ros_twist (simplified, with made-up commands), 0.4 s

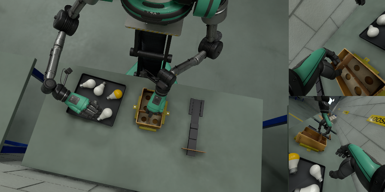R 492 -204 1030, 10 36 -93, 24 89 37, 64, tips 15 7 125, 21 86 126, 4 87 125, -12 87 122, -28 89 109. L 424 73 984, 1 1 -100, -97 24 -1, 22, tips 15 -28 124, 24 -65 125, 6 -66 126, -10 -40 66, -22 -40 59. Base. Camera 651 85 1941, -28 -6 -96, -20 98 -1

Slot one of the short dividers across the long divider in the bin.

right_twist: {linear: {x: 0.000, y: 0.000, z: 0.000}, angular: {x: 0.00, y: 0.00, z: 0.00}}
right_gripper: {position: 0.064}
right_thumb: {thumb_x: 0.000, thumb_y: 0.000, thumb_z: 0.000}
right_index: {index_x: 0.000, index_y: 0.000, index_z: 0.000}
right_middle: {middle_x: 0.000, middle_y: 0.000, middle_z: 0.000}
right_ring: {ring_x: 0.000, ring_y: 0.000, ring_z: 0.000}
right_little: {little_x: 0.000, little_y: 0.000, little_z: 0.000}
left_twist: {linear: {x: -0.008, y: 0.002, z: 0.002}, angular: {x: 0.00, y: 0.04, z: -0.22}}
left_gripper: {position: 0.022}
left_thumb: {thumb_x: 0.000, thumb_y: 0.000, thumb_z: 0.000}
left_index: {index_x: 0.000, index_y: 0.000, index_z: 0.000}
left_middle: {middle_x: 0.000, middle_y: 0.000, middle_z: 0.000}
left_ring: {ring_x: 0.000, ring_y: 0.000, ring_z: 0.000}
left_little: {little_x: 0.000, little_y: 0.000, little_z: 0.000}
cmd_vel: {linear: {x: 0.000, y: 0.000}, angular: {z: 0.000}}
